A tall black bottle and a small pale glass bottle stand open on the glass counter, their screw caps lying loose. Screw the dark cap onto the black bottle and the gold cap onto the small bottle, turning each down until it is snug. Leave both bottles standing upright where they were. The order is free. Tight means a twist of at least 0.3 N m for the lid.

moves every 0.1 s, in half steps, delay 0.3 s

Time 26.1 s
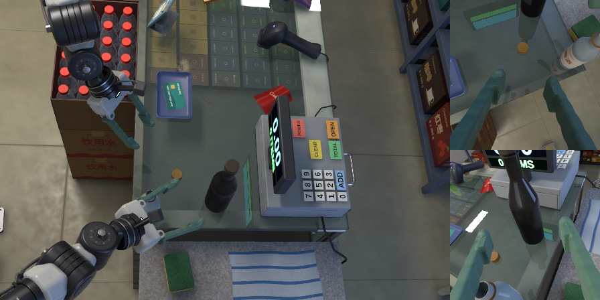C565 R522797345570553548554506416092e422724254 L498807387548584475453500412054e431727471

R392512474489510511500e479474475 L549554476498498498500e501538448
R390532476499500492500e460518436 L530534484e500524466
R402542480506494481500e451550423 L515516490
R425538489511492477500e450560429 L507506495
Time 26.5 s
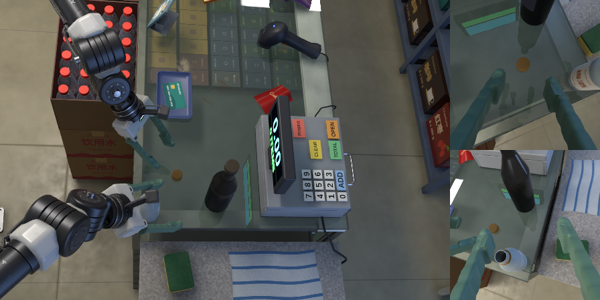C565 R507793341560574530541503409086e421712256 L511822381548584474453500411054e432736457

R442534495511492477500e449568437 L502500498500500498500
R448532496511492477500e445574441 L502500502
R450530494513492477500e442576446
R451532492513492479500
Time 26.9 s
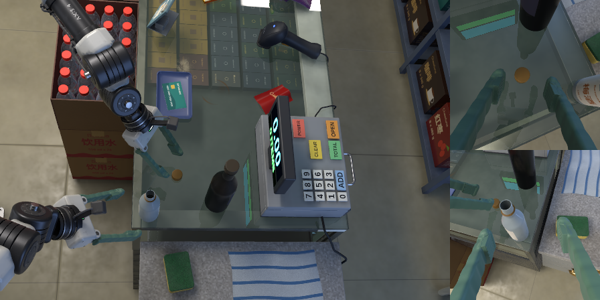C565 R488801338569563535545501411086e411723241 L514825379549583474454500411054e432738455

R465522492508494483500 L500500498
hold
R498502502502498496500
R502500502
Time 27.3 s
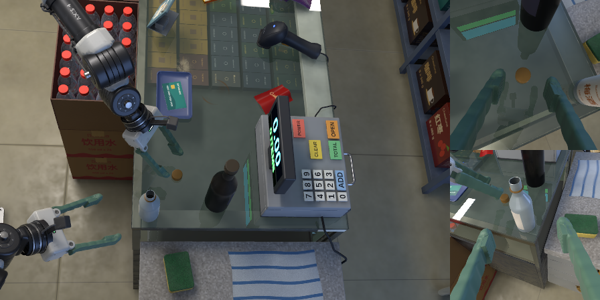C565 R477808336575550543549501413086e400737232 L514825380550583475454500411054e432738455

hold
hold
hold
hold
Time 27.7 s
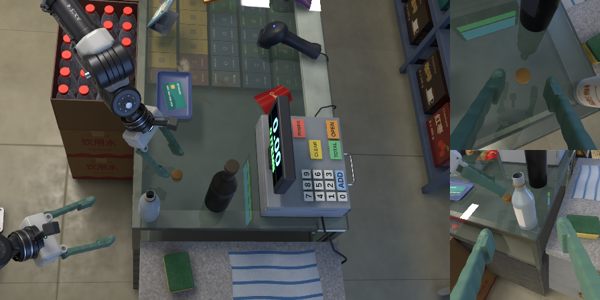C565 R476808336576548544550500414086e399739231 L515825380549583475454500411054e432738455

R502500502
hold
hold
hold
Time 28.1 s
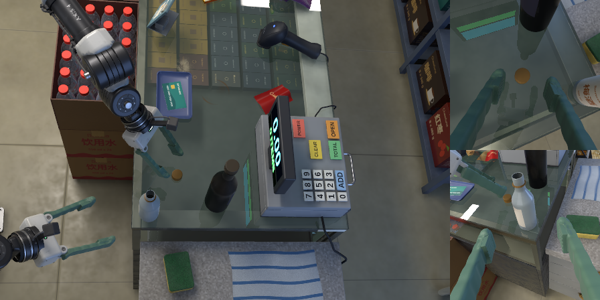C565 R476808336576547545550501414086e399739231 L514825380550583475454500411054e432738455

L502506498
L506516497500500500490
L511532495
L515542494
L517548492
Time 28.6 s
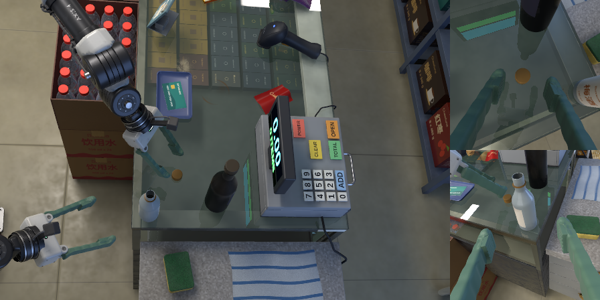C565 R476808336576547545550501414086e399739231 L515826379550583474454500411054e432739454

L517546490
L515536494
R500500500 L508522497500500498460
L504510499500500498460
